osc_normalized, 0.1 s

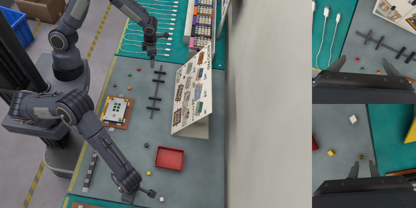R 528 -407 846, 0 0 -100, -13 -99 0, 30. L 477 298 927, 1 0 -100, 34 -94 0, 110. Base. Camera 636 -608 1912, -7 53 -85, 99 16 2

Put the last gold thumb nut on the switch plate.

[0.010, 0.011, -0.024, 0.000, 0.000, 0.000, 0.45, 0.000, 0.000, 0.000, 0.000, 0.000, 0.000, -0.99, 0.000, 0.000, 0.000]
